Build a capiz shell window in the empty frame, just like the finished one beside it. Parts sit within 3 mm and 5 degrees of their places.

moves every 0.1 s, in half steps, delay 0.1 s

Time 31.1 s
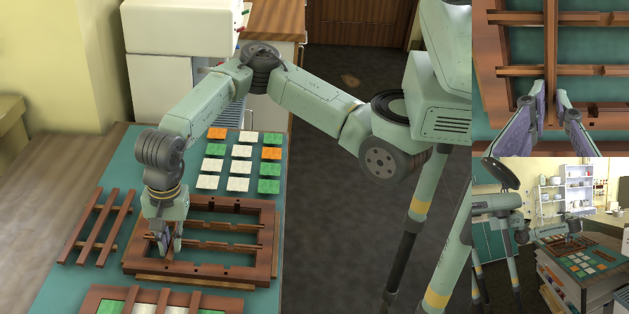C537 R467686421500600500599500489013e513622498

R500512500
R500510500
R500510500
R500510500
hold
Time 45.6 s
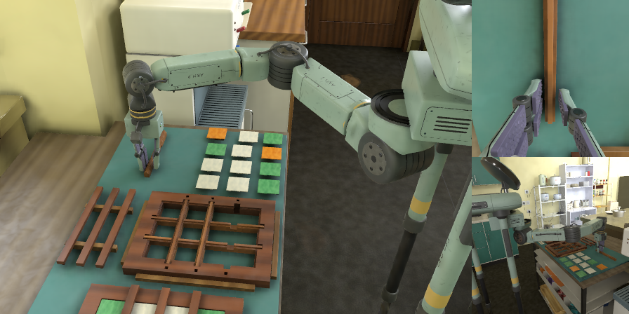C537 R443690497500600500599500489022e532628516

hold
R500500500500500500479
hold
hold
hold
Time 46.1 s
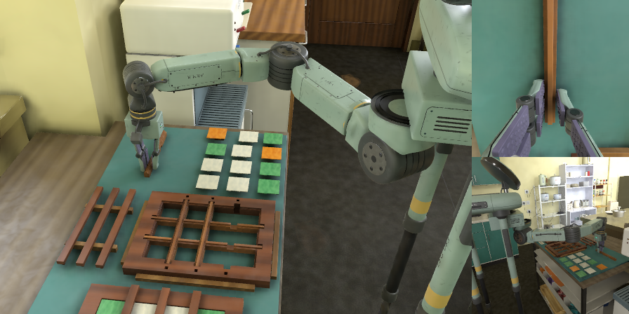C537 R443690497500600500599500489014e532628516

hold
hold
hold
hold
R500492500
R500484500
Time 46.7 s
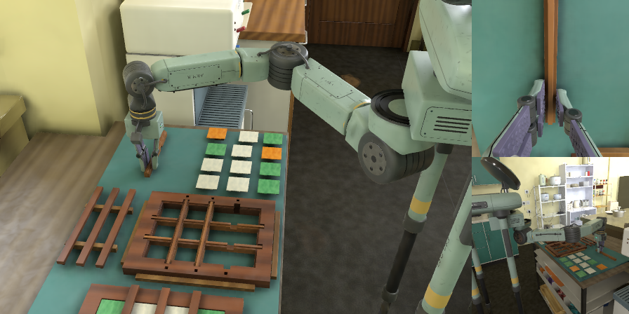C537 R443689497500600500599500489013e532628516

R500472500
R500464500
R502460498
R504464492
R516474476
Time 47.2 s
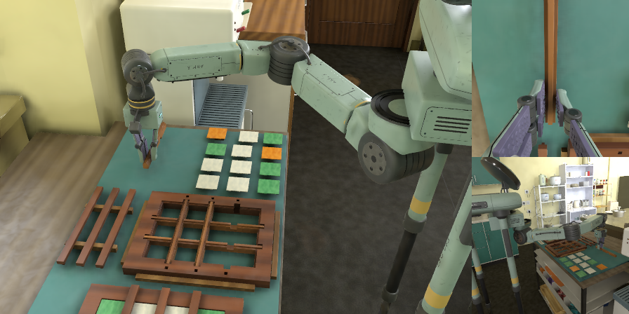C537 R444681497500600500599500489013e532625515

R528484456
R543490436
R555496420
R561500413
R563502409
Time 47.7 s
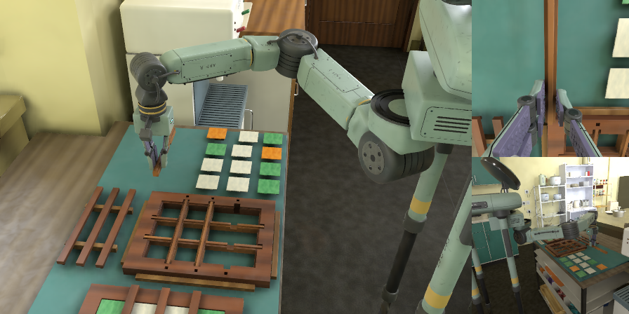C537 R454678482499600501599501489013e537621517

R561500409
R561500409
R563500407
R565500405
R561500409e484494490
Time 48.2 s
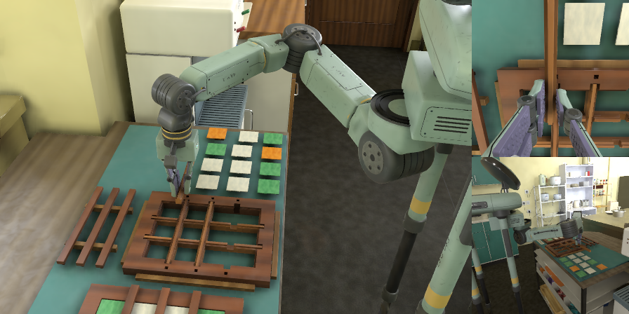C537 R471678457499600501599501489013e538618517

R561500409e476494484
R561500409e472488480
R561500407e464486474
R561500411e460488468
R559502413
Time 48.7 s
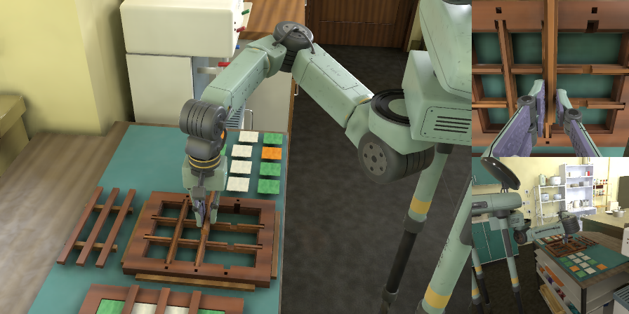C537 R487678433500600500599500489013e532615513

R551508424
R539512440
R522514466
R510516486
R504514496
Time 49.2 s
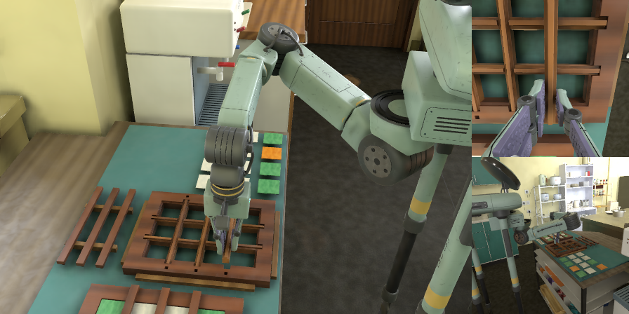C537 R497682418500600500599500489013e522613504

R500510498
hold
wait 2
R500502500
R500504500
R500506500
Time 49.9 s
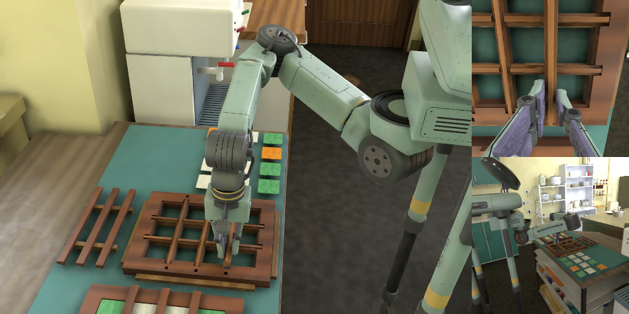C537 R497683417500600500599500489013e522614504

R500506500
R500508500
R500510500
R500510500
R500510500
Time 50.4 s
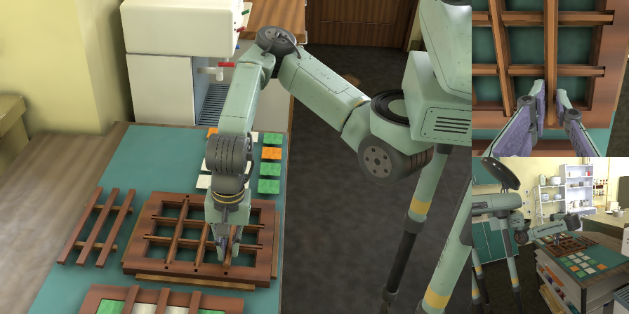C537 R497685417500600500599500489013e521614504

R500512500
R500512500
R500510500
R500510500
R500508500
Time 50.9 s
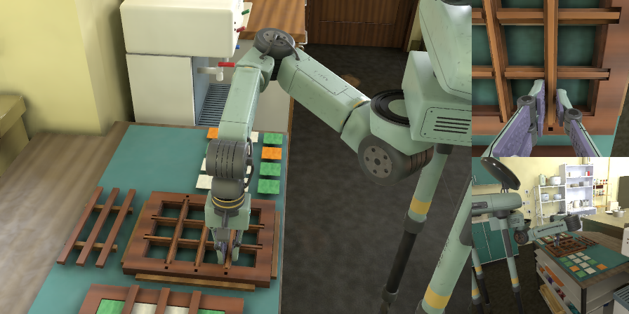C537 R497688417500600500599500489013e521616504

R500504500
hold
hold
R500502500500500500510
R500502500500500500508
hold
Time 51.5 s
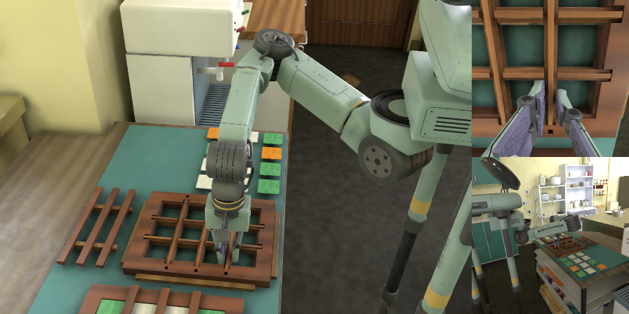C537 R497689417500600500599500489017e521616504

hold
R500496500
R500490500
R500482502500500500538
R500474502
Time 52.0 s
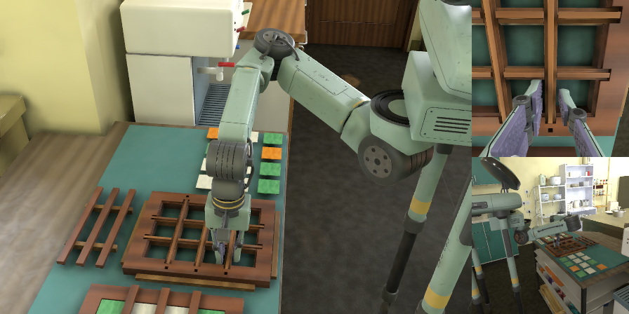C537 R497688417500600500599500489022e521616504

R500472508
R502476522
R504484546
R505492572
R507496594
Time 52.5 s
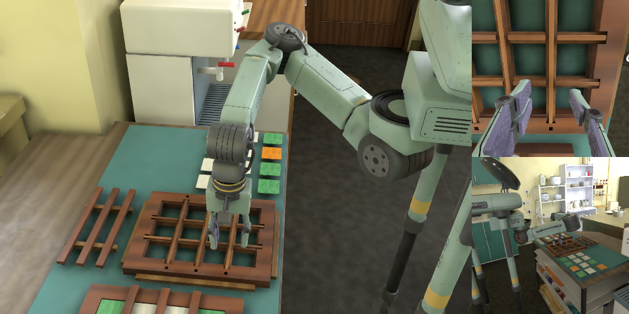C537 R498682424500600500599500489054e526614508

R509498606
R509500608
R509502610
R509502610
R509500612
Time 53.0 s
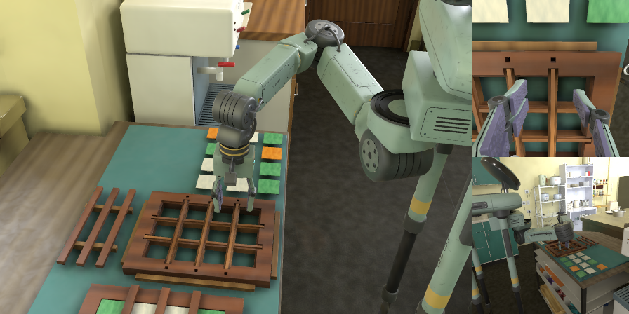C537 R501682455500600499599500489060e558619526

R509502604
R507508594
R505512576
R504512548
R502512524
